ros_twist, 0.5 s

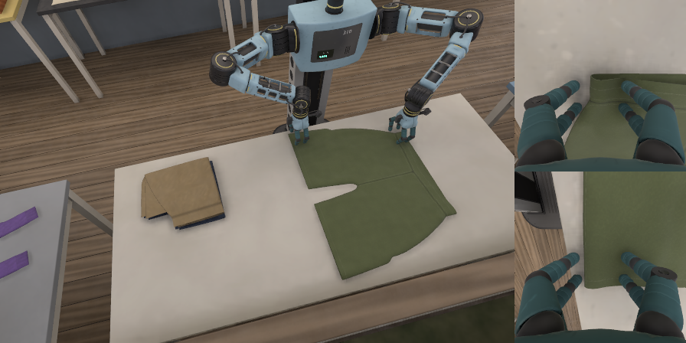R 335 -205 16, 0 0 -100, 100 1 0, 56, tips 19 -36 131, 19 36 131, -19 36 131, -19 -36 131. L 439 205 17, 0 0 -100, 100 1 0, 56, tips 19 36 131, 19 -36 131, -19 -36 131, -19 36 131. Base. Camera 1107 -498 1041, -53 7 -85, 22 97 -6

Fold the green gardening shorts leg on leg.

right_twist: {linear: {x: 0.007, y: 0.001, z: -0.002}, angular: {x: 0.00, y: 0.00, z: 0.00}}
right_gripper: {position: 0.046}
right_thumb: {thumb_x: 0.000, thumb_y: 0.010, thumb_z: 0.000}
right_index: {index_x: 0.000, index_y: -0.008, index_z: 0.000}
right_middle: {middle_x: 0.000, middle_y: -0.008, middle_z: 0.000}
right_ring: {ring_x: 0.000, ring_y: 0.011, ring_z: 0.000}
left_twist: {linear: {x: 0.007, y: 0.000, z: -0.002}, angular: {x: 0.00, y: 0.00, z: 0.00}}
left_gripper: {position: 0.046}
left_thumb: {thumb_x: 0.000, thumb_y: -0.009, thumb_z: 0.000}
left_index: {index_x: 0.000, index_y: 0.012, index_z: 0.000}
left_middle: {middle_x: 0.000, middle_y: 0.012, middle_z: 0.000}
left_ring: {ring_x: 0.000, ring_y: -0.011, ring_z: -0.001}
cmd_vel: {linear: {x: 0.000, y: 0.000}, angular: {z: 0.000}}
